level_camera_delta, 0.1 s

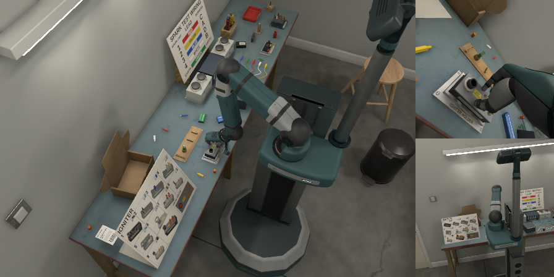R 25 1555 1045, 8 98 18, -91 0 41, 14, tips 14 26 124, 15 67 125, 6 43 75. Base. Camera 1614, 0 82 57, 100 0 0

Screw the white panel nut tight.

R501511501500500499499t501500500i500501500m500500500 B500500500
